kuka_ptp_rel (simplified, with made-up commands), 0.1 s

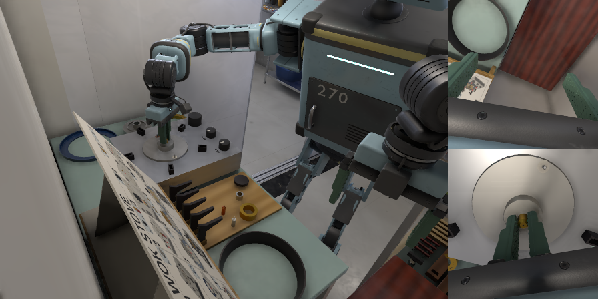R joints 86 67 -71 103 80 -89 104, 462 -396 923, 0 1 -100, 93 36 1, 13. L joints 125 36 -92 91 102 -96 55, 520 192 1099, 0 0 -100, 0 100 0, 110. Torso joints 458. Base. Camera 912 192 1426, -64 -50 -59, -66 75 8

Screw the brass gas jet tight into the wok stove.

R: GRIP(33.0)
